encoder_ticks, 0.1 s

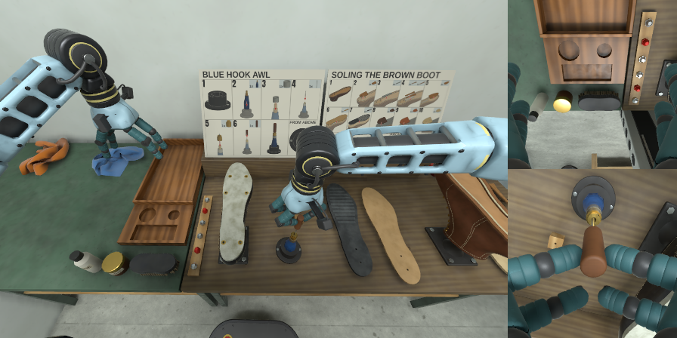R joints 104 39 -106 122 -85 78 151, 371 -97 181, 0 0 -100, -35 94 0, 12, tips 19 -13 109, 19 15 109, -19 12 107, -19 -11 108. L joints 78 55 -57 92 -96 113 -56, 497 313 286, 0 0 -100, 0 -100 0, 112, tips 19 66 131, 19 -66 131, -19 -66 131, -19 66 131. Torso joints 726. Base. Camera 133 2 624, 67 1 -74, 2 -100 0
3235,2492,837,3442,1086,2935,3762,12,19,-13,109,19,15,109,-19,12,107,-19,-11,108,2934,2674,1400,3100,950,3335,1412,112,19,66,131,19,-66,131,-19,-66,131,-19,66,131,726,0,0,2048

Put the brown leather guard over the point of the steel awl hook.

3216,2487,821,3441,1059,2917,3769,0,19,-11,108,19,11,107,-19,12,108,-19,-11,108,2934,2674,1400,3100,950,3335,1412,112,19,66,131,19,-66,131,-19,-66,131,-19,66,131,726,0,0,2048
